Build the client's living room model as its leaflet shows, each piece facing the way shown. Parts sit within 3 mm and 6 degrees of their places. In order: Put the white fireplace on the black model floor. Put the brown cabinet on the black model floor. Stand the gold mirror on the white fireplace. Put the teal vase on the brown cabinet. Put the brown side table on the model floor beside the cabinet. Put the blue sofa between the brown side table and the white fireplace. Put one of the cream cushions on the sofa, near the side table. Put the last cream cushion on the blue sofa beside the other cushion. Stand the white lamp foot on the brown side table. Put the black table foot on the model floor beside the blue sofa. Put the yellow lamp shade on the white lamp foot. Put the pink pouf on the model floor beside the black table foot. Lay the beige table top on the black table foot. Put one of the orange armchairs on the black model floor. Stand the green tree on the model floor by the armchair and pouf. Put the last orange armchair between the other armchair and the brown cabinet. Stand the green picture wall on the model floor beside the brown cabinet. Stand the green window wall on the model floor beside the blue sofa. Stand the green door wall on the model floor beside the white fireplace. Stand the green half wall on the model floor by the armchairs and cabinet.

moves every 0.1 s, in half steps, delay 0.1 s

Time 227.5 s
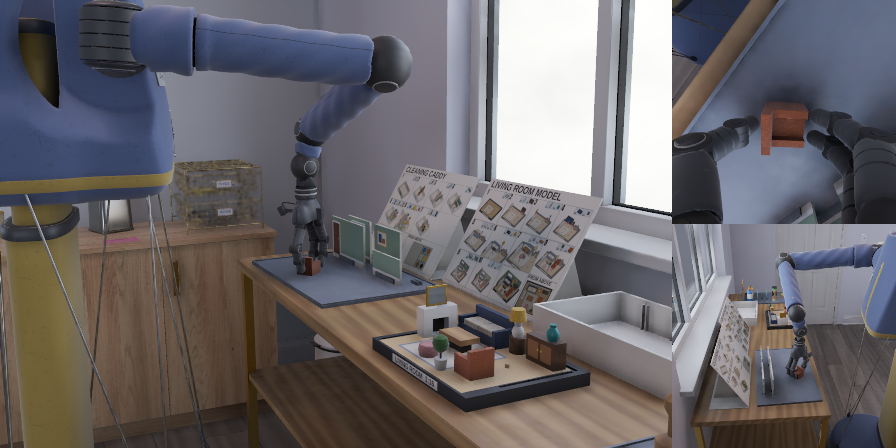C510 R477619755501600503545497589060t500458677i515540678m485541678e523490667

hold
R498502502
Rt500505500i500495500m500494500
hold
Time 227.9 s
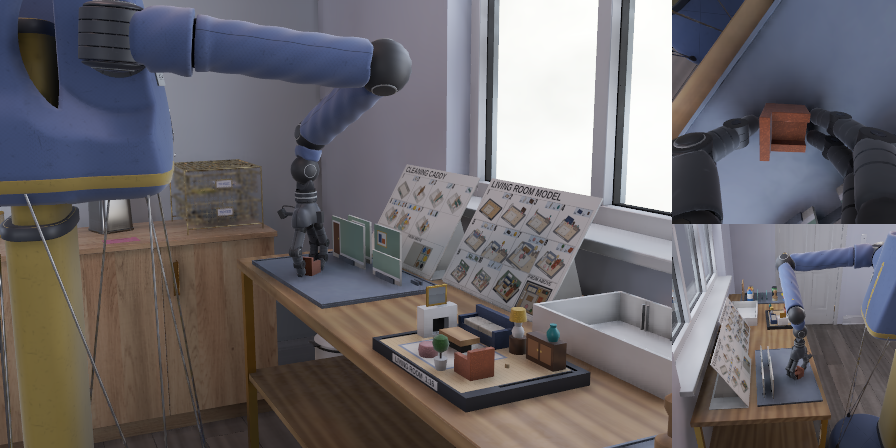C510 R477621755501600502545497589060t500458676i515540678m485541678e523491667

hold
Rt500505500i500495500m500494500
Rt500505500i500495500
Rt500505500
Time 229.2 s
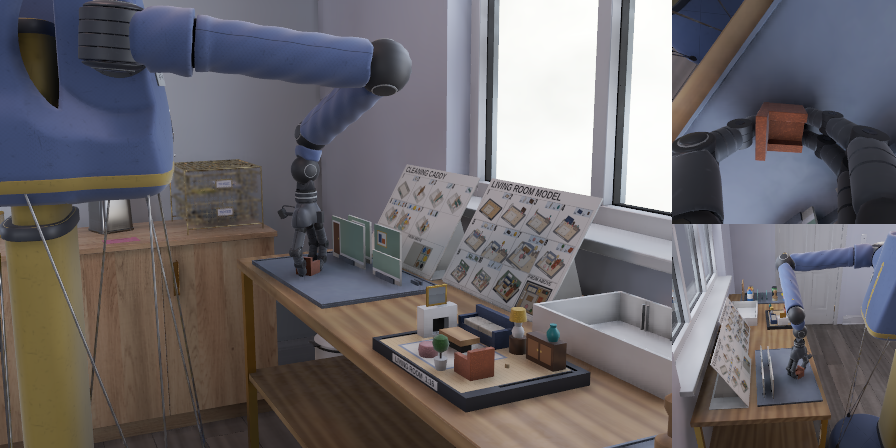C510 R477620755501600502545497589045t500463676i515531677m485530678e523491667

R496472500t500514497
R498478500t500513497i500490498
Rt500512497i500491498m500491498
Rt500511497
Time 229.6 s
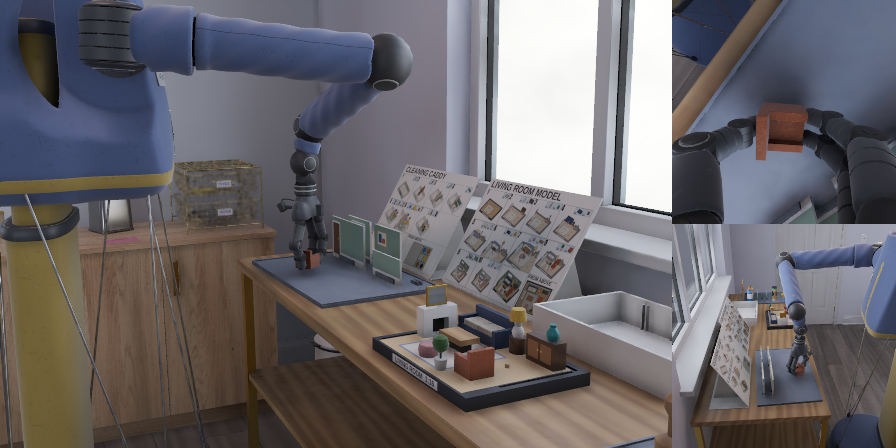C510 R477616755502600503545497589045t500463676i515531678m485530678e524488666

Ri500492498
Rt500510498
R498482502m500492498
R498456500e504470492
R504424490e507446480
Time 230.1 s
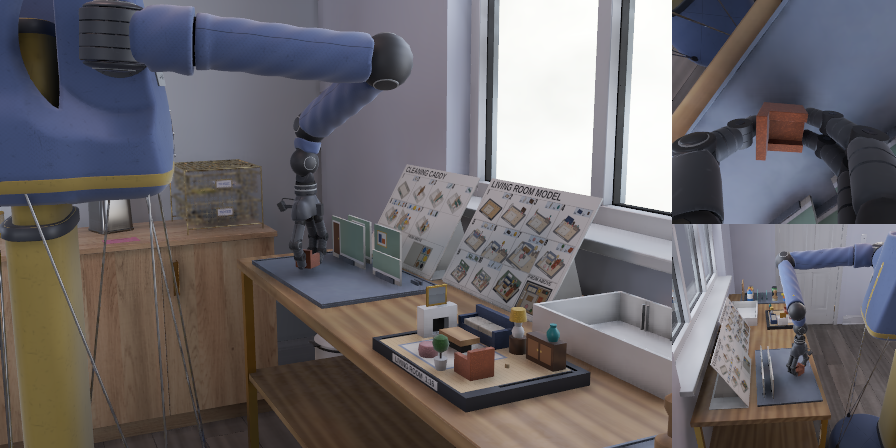C510 R477615755501600503545497589045t500463676i515531678m485530678e524487666

R511398476500498500500
R522392453500494500500
R535404427498490502500e510420406
R546430406498486502500e507434382
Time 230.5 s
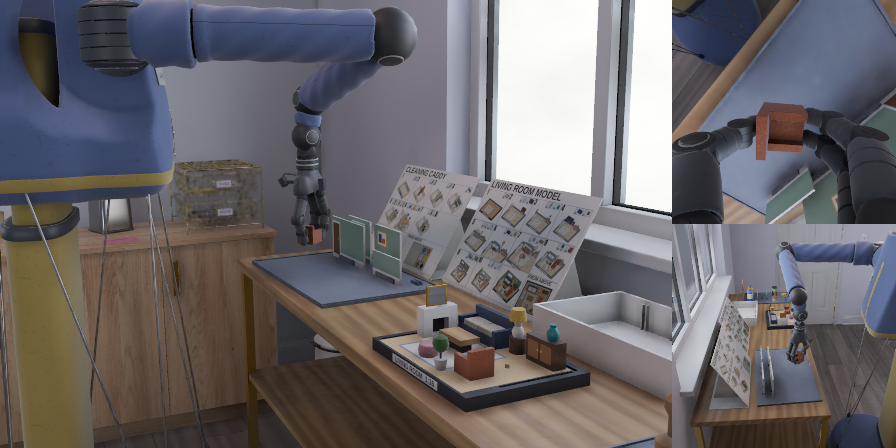C510 R480596749502600504543496590045t500463676i515531678m485530678e526473658

R553460392498484502500e502460368
R557482382498484500500e496478358
R557494382498484500500e490486355
R557496382498484500500e482488357
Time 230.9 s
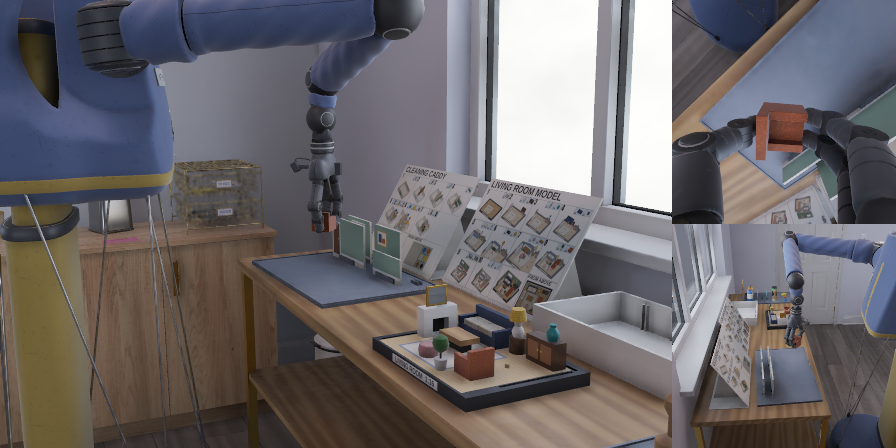C510 R491586727501600504533496594045t500463676i515531678m485530678e526462630

R557498382498484500500e474490359
R557498384498484500500e466494362
R557498384498484500500e460496368
R557496382498484500500e453496374
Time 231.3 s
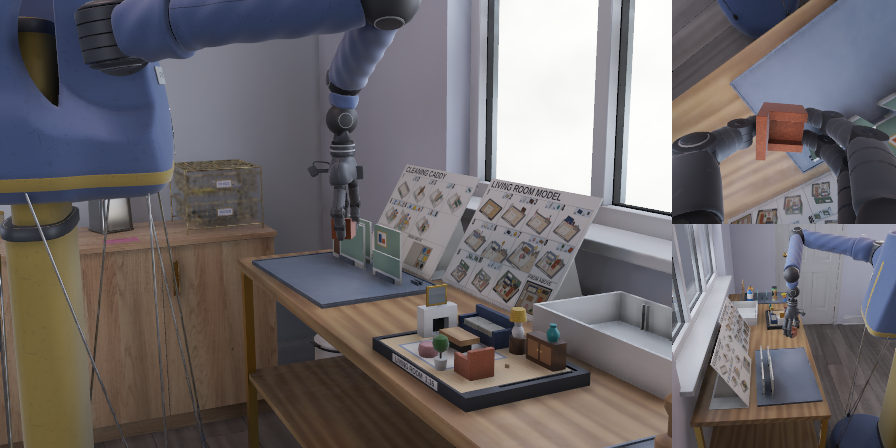C510 R504586701501600504521496598045t500463676i515531678m485530678e521460600

R557496382498484500500e449494380
R557498382498484500500e445500386
R557498384498484498500e443500393
R557498384498484498500e440500401
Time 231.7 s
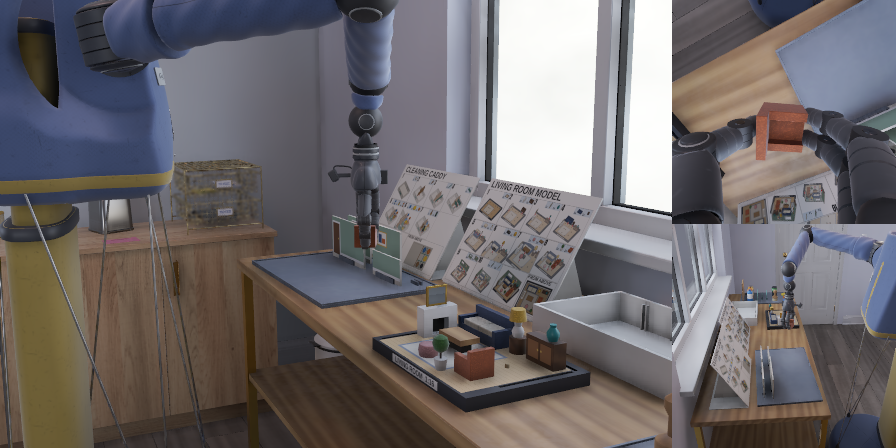C510 R516586675500600503509497600045t500463676i515531678m485530678e510459574

R557496384498484500500e440502409
R557496382498484500500e438504411
R559496382498484498500e439502421
R557498382498484498500e443504431
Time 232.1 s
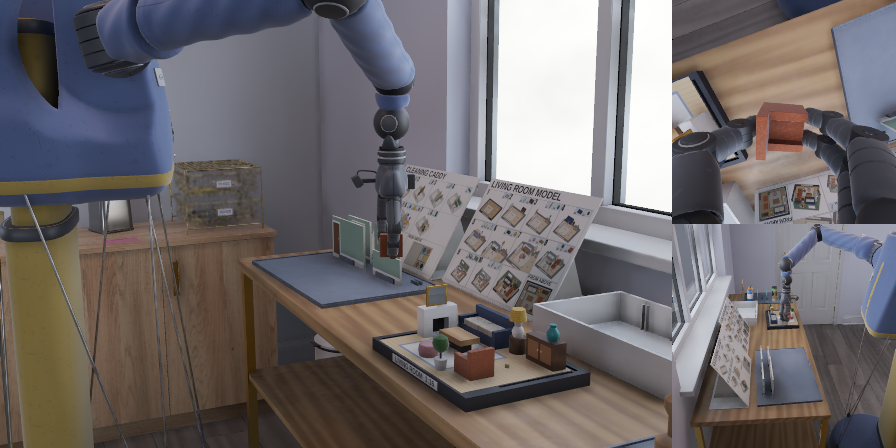C510 R529586650500600503496497600045t500463676i515531678m485530678e496459553

R557498384498484498500e447506440
R559496384498484498500e452504450
R557498382498484500500e458506458
R557496382498484498500e462504464
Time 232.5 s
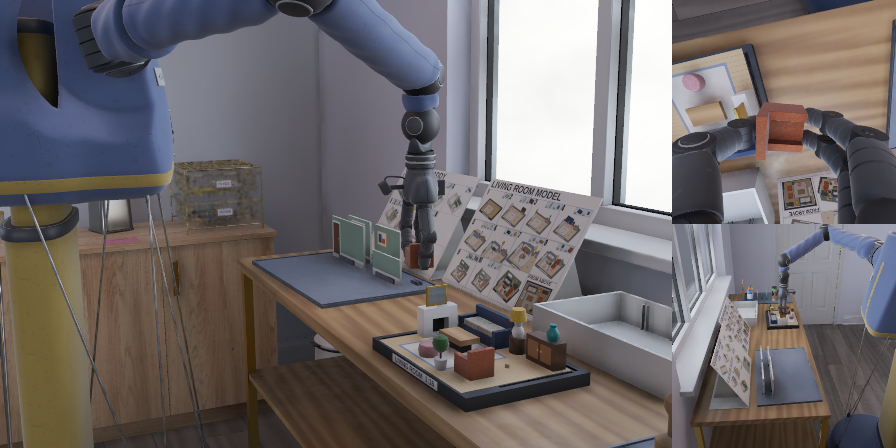C510 R542586624500600503484497599045t500463676i515531678m485530678e484459540

R557494384498486498500
R555496388498486498500
R551496396498486498500
R542498412498488498500e490502492
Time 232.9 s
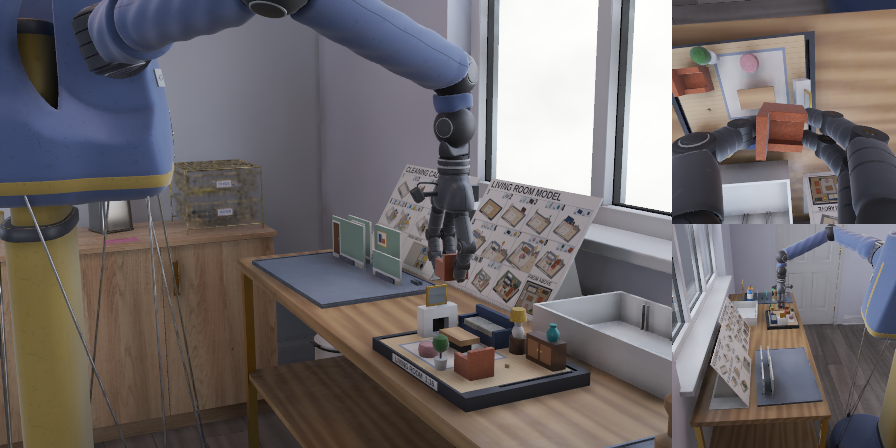C510 R555586598500600503473497596045t500463676i515531678m485530678e476460533

R533498433498490498500
R526500447496492498500
R524504451498494498500
R524510451498494500500
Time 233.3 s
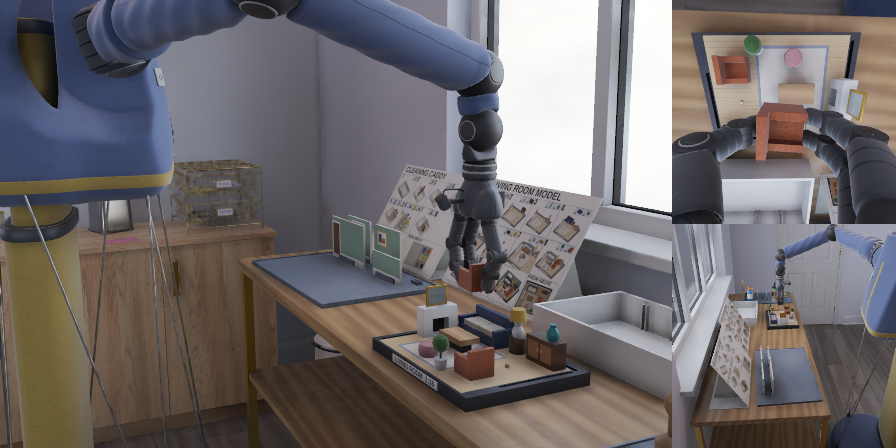C510 R563586582500600503465498594045t500463676i515531678m485530678e474460531

R522516451498494500500
R520524457498494498500
R518530461498494498500
R515536467500494498500e514532509
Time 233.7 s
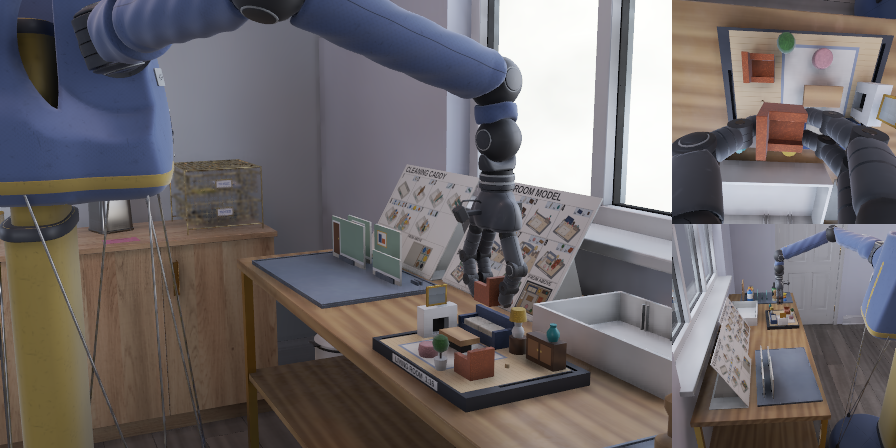C510 R568591571499600502461498592045t500463676i515531678m485530678e475463531

R513544471e512536507
R509550476498498498500
R505552484498498498500
R502550492
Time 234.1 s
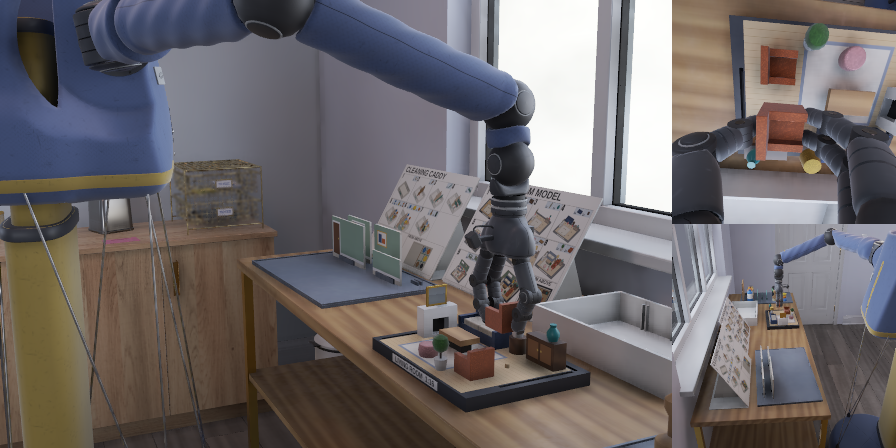C510 R571601565499600502458498591045t500463676i515531678m485530678e477468533

R500548496500498498500
R498536500
R498514500
hold
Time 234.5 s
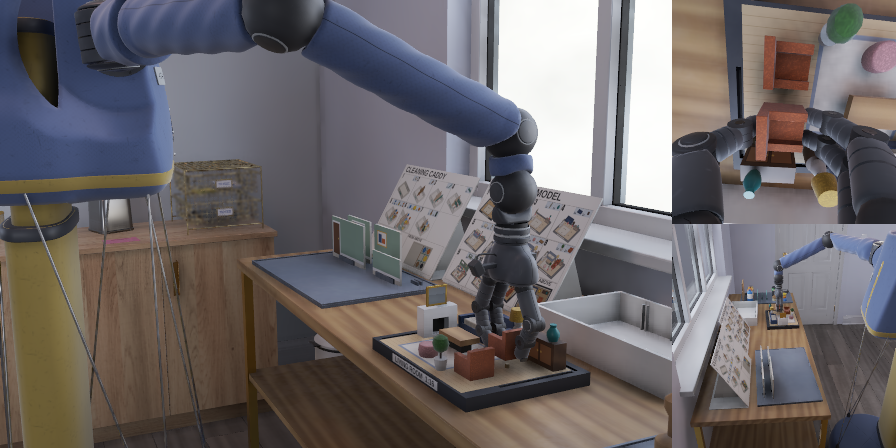C510 R572611563500600502457498590045t500463676i515531678m485530678e479473534

hold
hold
hold
hold
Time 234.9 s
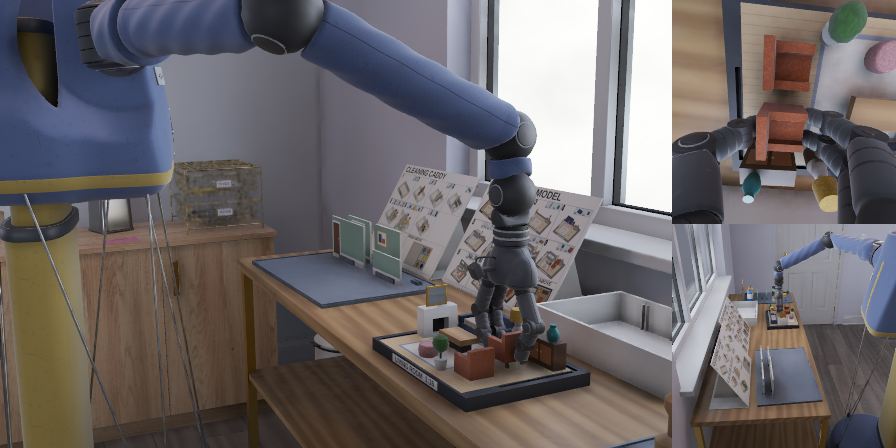C510 R572612563500600502457498590045t500463676i515531678m485530678e479473534

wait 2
R496500504500500502500
R498506506
R498508504
R498508502
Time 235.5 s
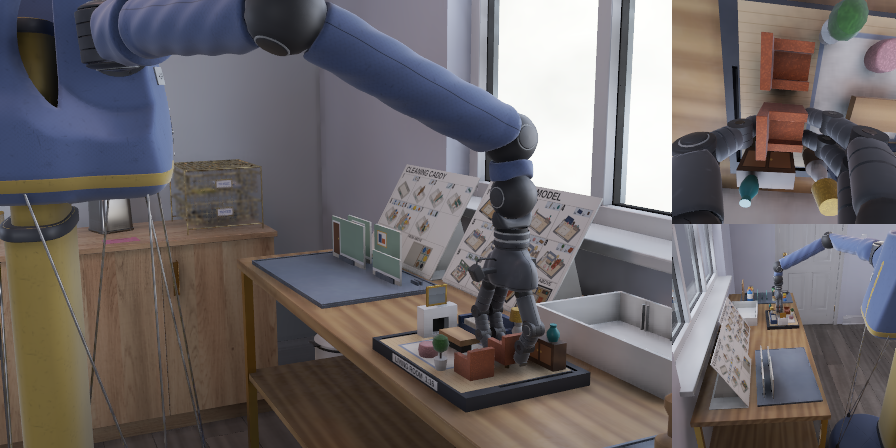C510 R572613563499600502457498590045t500463676i515531678m485530678e480473535

R496508502
R498508502
R498508502
R498506502
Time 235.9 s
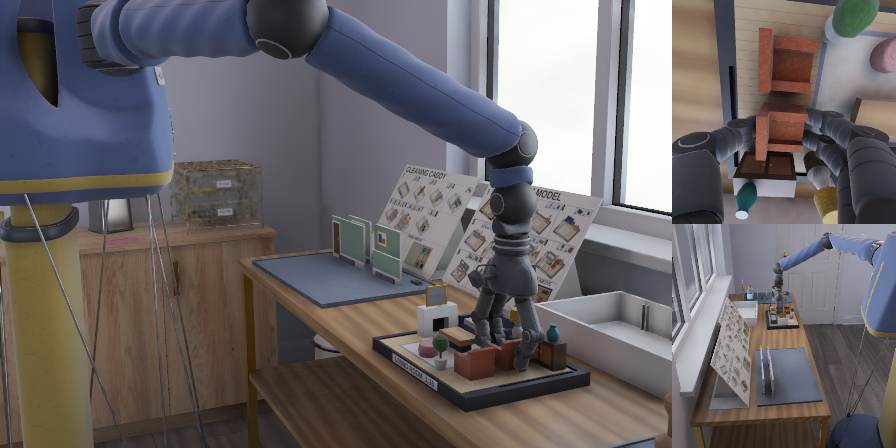C510 R572616563499600502457498590045t500463676i515531678m485530678e481475536

R498502502
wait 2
Rt500505499i500496499m500496499
Rt500501500i500499500m500499500
Rt500498500i500502500m500502500
Rt500497500i500503500m500503500
Rt500496500i500504500m500504500
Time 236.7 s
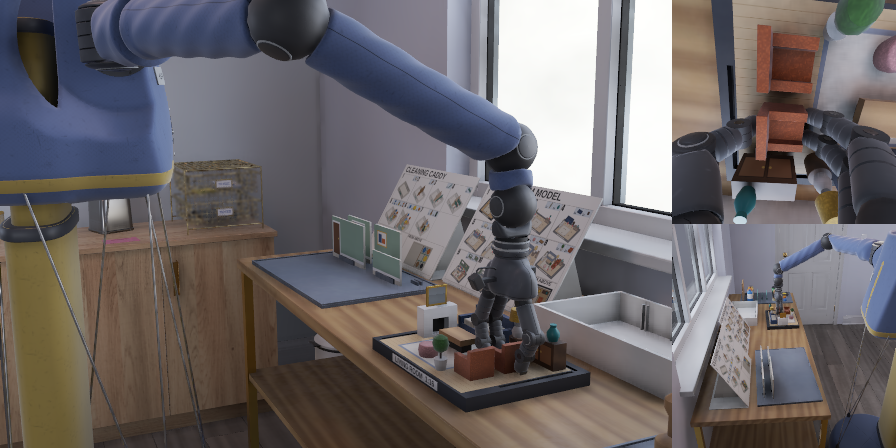C510 R572617563499600502457498590048t500462676i515533678m485532678e481475536

hold
Rt500496500
hold
R496486500t500497500
R496464500e500484500
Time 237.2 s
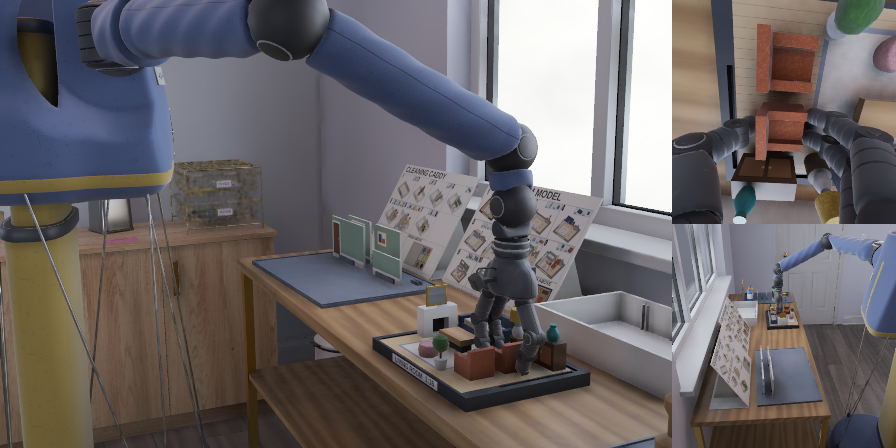C510 R572617564499600502457498590054t500458676i515536678m485535678e481475536

R498442502t500501500i500502500m500503500
R498432504t500503500
R496424508t500508500i500491500m500491500
R495410514500504502500t500512500i500488500m500488500
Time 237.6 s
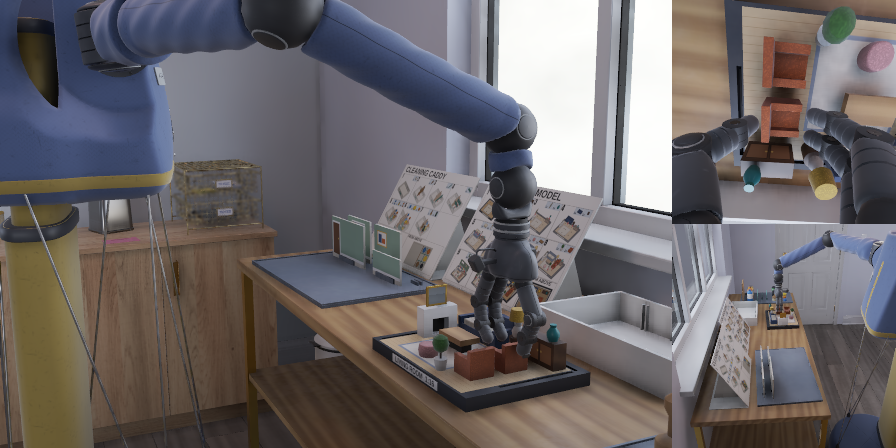C510 R572607564500600502457498590056t500458676i515537678m485537678e479470534

R490404540500510502500t500512500i500488500m500487500e494468498
R483412571500516502500t500511500i500488500m500488500e502470504
R478432601500522502500t500511500i500495500m500494500e515482515
R475456619500528502500t500504500i500495500m500495500e527488523
